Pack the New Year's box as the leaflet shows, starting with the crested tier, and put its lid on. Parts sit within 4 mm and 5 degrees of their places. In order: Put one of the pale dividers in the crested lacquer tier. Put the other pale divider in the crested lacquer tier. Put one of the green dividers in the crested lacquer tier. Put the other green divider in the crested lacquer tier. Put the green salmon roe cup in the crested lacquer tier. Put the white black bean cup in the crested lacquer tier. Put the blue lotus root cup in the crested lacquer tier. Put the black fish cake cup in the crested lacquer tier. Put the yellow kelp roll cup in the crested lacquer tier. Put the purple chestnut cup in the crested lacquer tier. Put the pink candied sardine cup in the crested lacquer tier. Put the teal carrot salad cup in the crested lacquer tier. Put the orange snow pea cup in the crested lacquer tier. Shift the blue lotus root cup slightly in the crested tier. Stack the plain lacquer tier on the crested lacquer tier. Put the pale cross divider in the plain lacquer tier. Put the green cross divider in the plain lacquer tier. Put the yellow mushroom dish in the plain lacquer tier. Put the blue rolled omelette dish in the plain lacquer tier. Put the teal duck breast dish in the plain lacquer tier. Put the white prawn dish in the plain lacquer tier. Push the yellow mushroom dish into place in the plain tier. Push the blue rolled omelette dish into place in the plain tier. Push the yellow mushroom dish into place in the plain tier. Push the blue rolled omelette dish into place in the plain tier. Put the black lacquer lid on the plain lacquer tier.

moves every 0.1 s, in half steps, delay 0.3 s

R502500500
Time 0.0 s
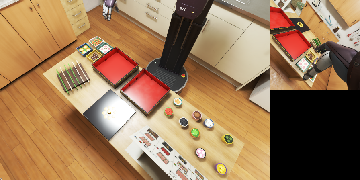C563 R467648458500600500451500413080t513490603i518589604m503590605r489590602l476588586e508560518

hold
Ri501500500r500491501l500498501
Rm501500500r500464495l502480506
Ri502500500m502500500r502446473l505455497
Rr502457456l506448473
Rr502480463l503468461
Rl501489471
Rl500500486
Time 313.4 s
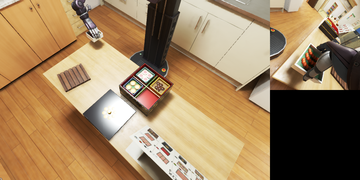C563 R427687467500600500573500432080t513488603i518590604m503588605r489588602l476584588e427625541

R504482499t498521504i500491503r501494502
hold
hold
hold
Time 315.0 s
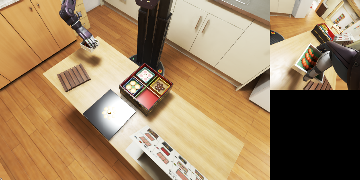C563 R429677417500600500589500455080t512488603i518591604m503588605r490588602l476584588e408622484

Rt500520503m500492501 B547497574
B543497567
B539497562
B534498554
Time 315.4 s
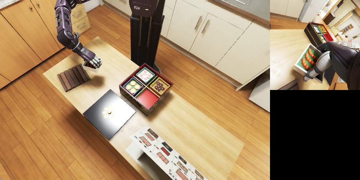C563 R442677377500600500597500476080t511488603i518591604m503588605r490588602l476584588e405622438

B528498544
B521498532
B513498521
B506499510
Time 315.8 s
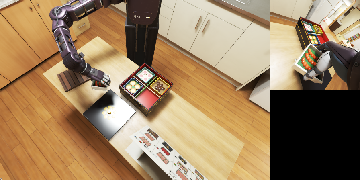C563 R458677349500600500600500494080t513489603i518591603m503589605r490588602l476584588e410622405

Rt498518503i500489503m500491501r500493502
hold
hold
hold
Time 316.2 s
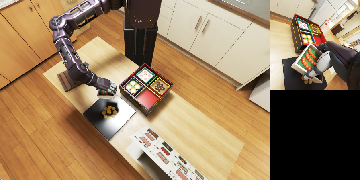C563 R463677341500600500600500500080t513490603i518592603m503589605r490589602l476584588e412622397

R520498498500506500500t497518503r501495501
R543496499500514500500
R569492498500524500500
R589492494500532502500
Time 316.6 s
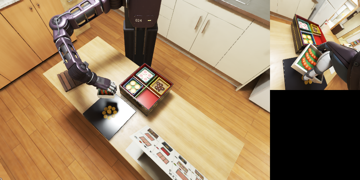C563 R464677341500600500600500499080t513489603i518590604m503588605r490588602l476584588e412622397

R603492493502536500500
R609492494502536500500e534490458
R611490493502538500500
R609490492502538500500
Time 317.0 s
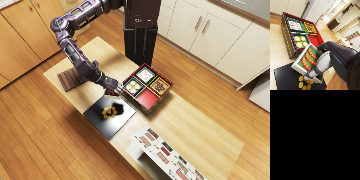C563 R478676340499600501598501481080t512489603i518590604m503588605r490588602l476584588e416623392

R607494492502538498500
R603498493500538498500
R595506497500534500500
R585516497502530500500
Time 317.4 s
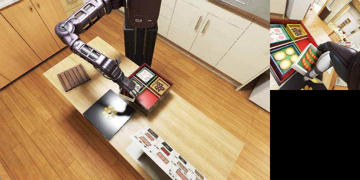C563 R504675338500600503588501452080t512489603i518590604m503588605r490588602l476584588e427621382

R559526498502522500500
R535530499500514500500
R515520501
hold
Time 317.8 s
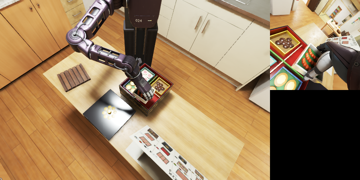C563 R520677337501600504577502436080t512489603i518590604m503588605r490588602l476584588e440625374

Rt499518504i500491503r500494502
hold
hold
Rt500519504m500493501r500496501
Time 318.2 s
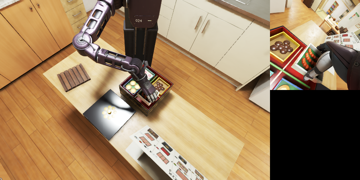C563 R522681337501600504574502433080t512489603i518590604m503588605r490588602l476584588e442627374

R500498502
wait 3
R499514504498500498500
R495528507495502497500
R495538507496502499500
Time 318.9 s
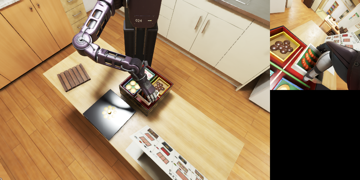C563 R522681337501600503574502433080t512488602i518590604m503588606r489588603l476584588e442627374

R499538504
R501534504e503514504
R499528506e499510504
R497522507e497510505
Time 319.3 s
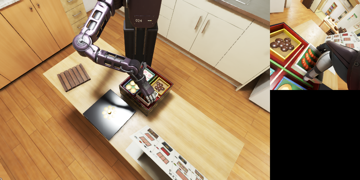C563 R521687338502600501574499433080t512488602i518590604m503588606r489588603l476584588e441632376

R497520505
R500512502
hold
hold
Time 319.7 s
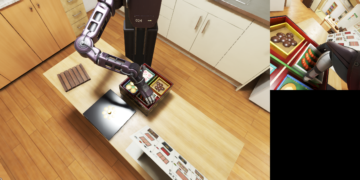C563 R521693338502600501574499433080t512488602i518590604m503588606r489588603l476584588e441635377

hold
R501498504t500514503i500494502m500494500r500497501
Rt500505501i500498500m500498500r500499500
Rt500499500i500501500m500501500r500501499l500501499
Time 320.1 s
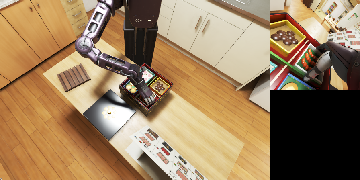C563 R521694338502600501574500433080t512488602i518590604m503588606r489588603l476584588e441635377

R502498502t500497499i500503498m500503499r500503498l500503498
Rt500496499i500504498m500504498r500505498l500504497
Rt500497499i500502499m500504498r500503499l500501499
Ri500499500m500501500r500500501
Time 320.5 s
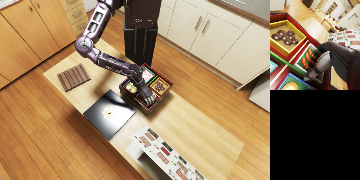C563 R520694339502600501574499433080t512486602i518591603m503589606r489589602l476584587e441635377

Rt500498499i500498501r500498501l500499501
R500498502498500498500t500498499
R500496502495500495500m500499500
R498492502490500492500t500499500
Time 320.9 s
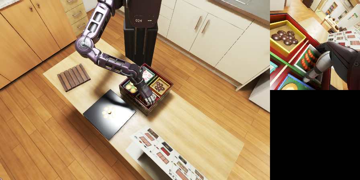C563 R521694338502600501574499433080t512484601i518593602m503592604r489592602l476586586e441635377

R498488502485500487500
R496488503482500483500t500499499r500501500
R495486503482502481500t500498499
R496488503482502483500t500501500m500501500r500501499l500502499
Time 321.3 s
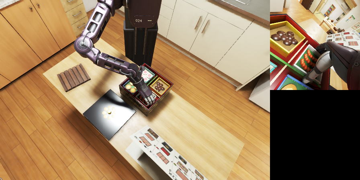C563 R520693338506600496574493433080t512483601i518592603m503591605r489590602l476586586e438637379

R500492500487500488500
R505494497493500493500r500501499l500502499
R511498494t500502501l500502499
R513498491t500502501m500501499r500501500l500502499
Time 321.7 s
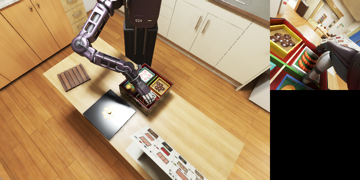C563 R520691338518597484571475434080t513483600i518592603m503591605r489591602l476587586e433642384

R509498494t500503501
R505500497498500500500l500501499
Rt500503501
Rl500502499
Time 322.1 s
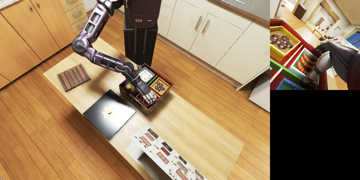C563 R521690336520596482571473435080t512484601i518592603m503592604r489592601l476590585e434642384

hold
hold
R499490504
R495478507t500499500
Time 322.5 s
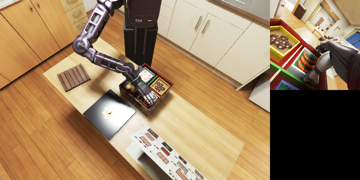C563 R521690336520596481571472435080t513486602i518592603m503593604r489593601l477589585e434643384

R495460505t500499500
R499448504
R500448502t500501500
R502458502e494468491
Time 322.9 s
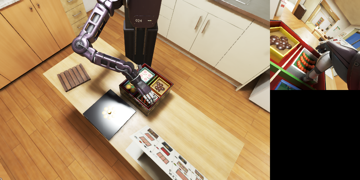C563 R521687337520596481570472435080t513486602i518592603m503593604r489593601l476591584e433640384

R502474502
hold
hold
hold
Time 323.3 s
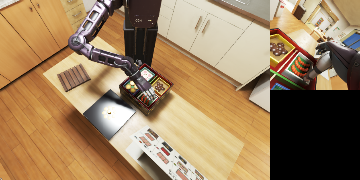C563 R520677337520596481571472435080t513487602i518592603m503593604r489593601l476591584e432634382

Rt504502501i500502499l500501499
Rt528520502i501506497m500506499r500503499
Rt548547492i502516491m500516496r499510496l498502498
Rt546570475i504522484m501527490r497521489l494510492
Rt515578462i504521483m501525487r497521486l492511491
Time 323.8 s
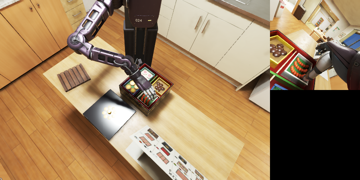C563 R520677337520596481571472435080t521491603i518594602m503594604r489593601l477590584e432634382

Rt489559466m501518487r497514489l492510490
Rt480532483i501506493m500510491r498508493l495504495
Rt491508497i499499501m500504496l497503496
Rt496495505i494481516m499484512r500494505l499501498
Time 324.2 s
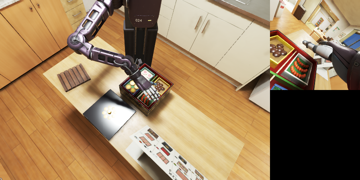C563 R520677337520596481571472435034t562574568i522619584m504624591r486616588l469600576e432634382

Rt493483510i491454525m499443518r502460517l501483510
Rt484472509i494432520m501416492r505425501l508449509
Rt474465501i498440507m502431466r506427469l513435484
Rt475469494m504465459r504456455l511453466
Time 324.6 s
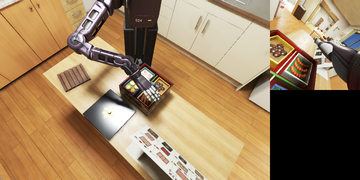C563 R520677337520596481571472435013t549578570i517601598m503606601r486607594l467598578e432634382

Rt484480494m502492481l508482468
Rt493492496i500497499m500498494l503498484
Rt497498498i500497499m500500497
R508502511502500502500t499499499r500500499
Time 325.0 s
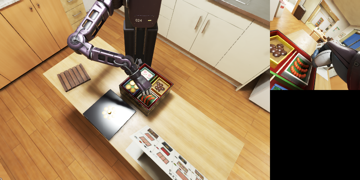C563 R520677337520596481571472435000t523541571i514544606m505537566r491534559l480533556e432634382

R517506525505500505500t499499499
R532512545510500510500t499499499
R542518563513500516500
R548522574516500517500t499500499
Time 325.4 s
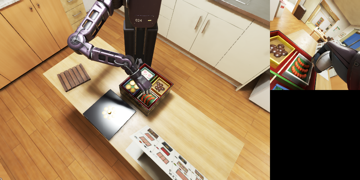C563 R522678339519597483571474434000t520538569i514540605m505537563r491534556l481533550e433635382

R551524577516500519500
R547526570516500517500t499500500
R539530559513500514500t499500500e552514483
R527536539510500510500
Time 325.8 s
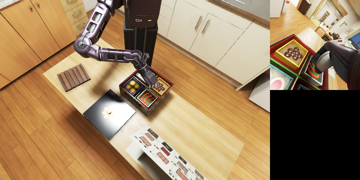C563 R530682353507599493573490432000t519537567i515540604m505537563r491534556l481533550e442639378

R512538518
R504536507
R499528504
R497518505
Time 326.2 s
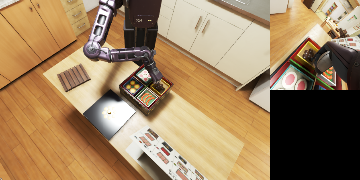C563 R535690362500600500573500432000t518537567i515540604m505537563r491534556l481533550e450642376

R493508507
R493500507
hold
hold
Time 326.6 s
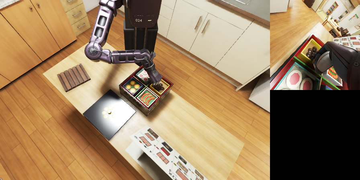C563 R535694363500600500573500432000t518537567i514540605m505537563r491534556l481533550e449645377

R502500502
hold
R502498502
R504486499
R503472495
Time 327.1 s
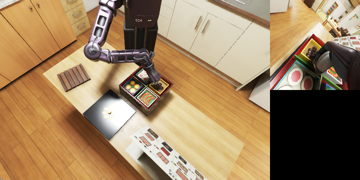C563 R534694364500600500573500432000t518537567i515540604m505537563r491534556l481533550e449645378

R492460491
R473458487
R448472478
R433488471e434466518
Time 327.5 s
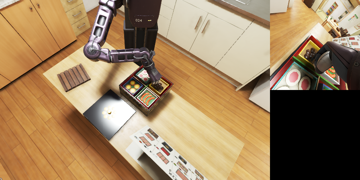C563 R533689363500600500573500432000t518537567i515540604m505537563r491534556l481533550e448642377

R423498465
R421500465
R426502466
R433504471
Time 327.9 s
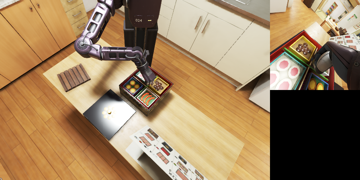C563 R520685357500600500573500432000t518537567i515540604m505537563r491534556l481533550e436635380

R453518479
R475534489
R493538497
R502530500
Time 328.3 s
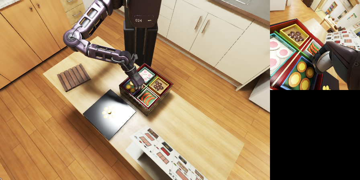C563 R506687350500600500573500432000t518537567i515540604m505537563r491534556l481533550e426632386

R506520501
R506514499
hold
hold
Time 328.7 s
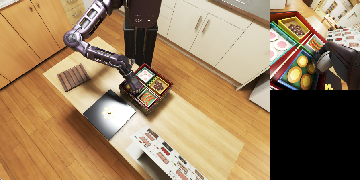C563 R506693349500600500573500432000t518537567i515539604m505537563r491534556l481533550e426635387

hold
R504500499i500502501
hold
R504498499
hold
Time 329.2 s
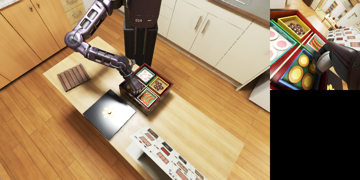C563 R506694349500600500573500432000t518537568i515539604m505537563r491534556l481533550e427636386

hold
R502500502i499501500
hold
R500494502
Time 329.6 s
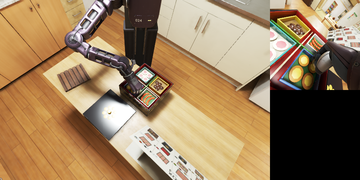C563 R506694349500600500573500432000t518537568i515540605m505537563r491534556l481533550e427636386

R499484504i499502501
R496468503i500500501
R498452502i500499500
R500448502e493466493
R502454502
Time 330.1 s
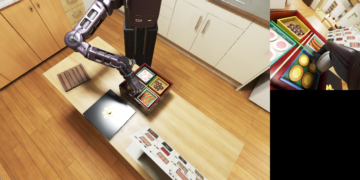C563 R506692349500600500573500432000t518537568i514542605m505537563r491534556l481533550e426634386

R502468502
hold
hold
hold
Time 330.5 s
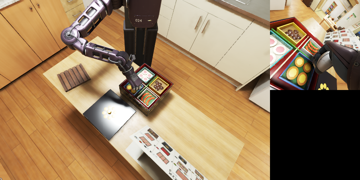C563 R505682349500600500573500432000t518537568i514540605m505537563r491534556l481533550e425629385

hold
R519502512
R537504523
R557506537
R567506546
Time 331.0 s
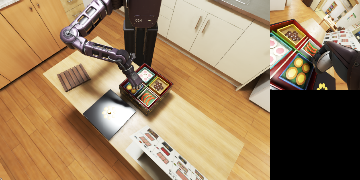C563 R506681349500600500573500432000t518537568i514540605m505537563r491534556l481533550e425629385

R574508550
R574510550
R567516547e561532479
R557522539e552528485
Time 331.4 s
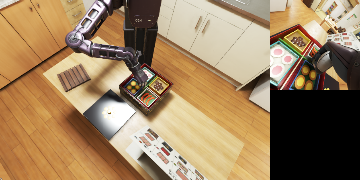C563 R517683357500600500573500432000t518537568i514540605m505537563r491534556l481533550e435635380

R535532523
R514538509
R502534502
R500524500
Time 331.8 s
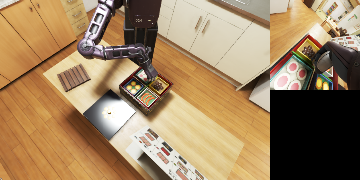C563 R530687366500600500573500432000t518537568i514540605m505537563r491534556l481533550e445641377

R504514497
R509506494
hold
R506500499
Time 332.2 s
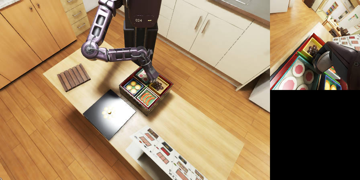C563 R531693366500600500573500432000t518537568i514540605m505537563r491534556l481533550e446644379

hold
hold
Ri500502501
R502498502i500501500
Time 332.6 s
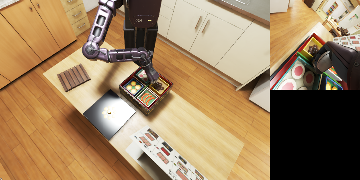C563 R532693366500600500573500432000t518537568i515539604m505537563r491534556l481533550e447645378

R500490502
R497478505
R496460503
R500448502i500501500
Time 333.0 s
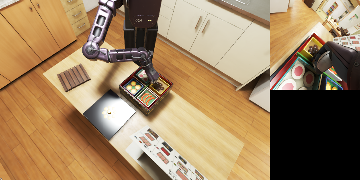C563 R532693366500600500573500432000t518537567i515539604m505537563r491534556l481533550e446644378

R502450502
R502462502i500501500
R502476502i499503501e500482492
R502492502e501488494
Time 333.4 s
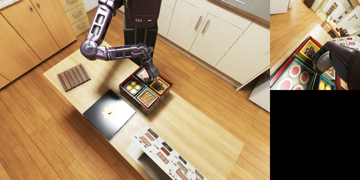C563 R531684366500600500573500432000t518537567i515538604m505537563r491534556l481533550e446640376

Ri500501501
Ri500501500
Ri500501500
R497500495
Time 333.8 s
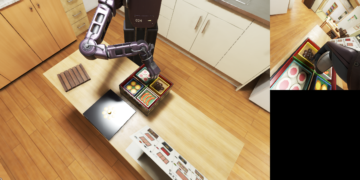C563 R531681366500600500573500432000t518537567i515539604m505537563r491534556l481533550e446637375

R484502483i500499500
R469506470
R454510456i500499500
R446512446i500501500
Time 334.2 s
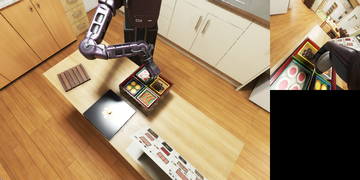C563 R529681364500600500573500432000t518537567i515540604m505537563r491534556l481533550e444637376

R444512444
R444512446
R448516447
R461524459i500501501
